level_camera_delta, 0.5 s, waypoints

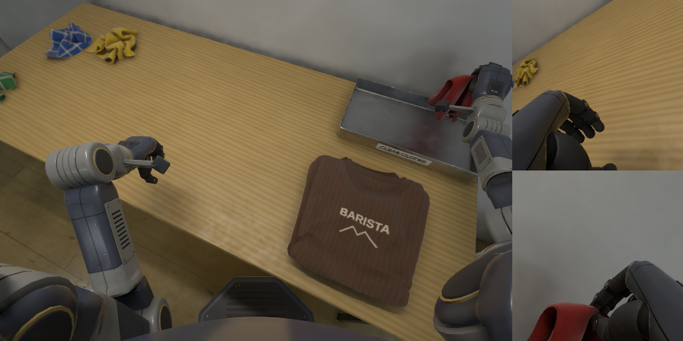R 630 502 591, 35 57 74, 25 -82 52, 0, tips 11 46 121, 19 58 126, 4 60 127, -13 52 123, -28 52 109. L -246 535 308, 0 100 0, -2 0 -100, 40, tips 15 -19 124, 21 -74 125, 4 -74 125, -12 -75 121, -27 -77 109. Base. Head 0 60. Camera 1483, 0 87 50, 100 0 0

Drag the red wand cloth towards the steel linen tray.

R503519501500500500500t509529484i501477489m501485492r501499499l500500500 L500500500500500500499t500500500m500499500l500500501 B500500500 E500500
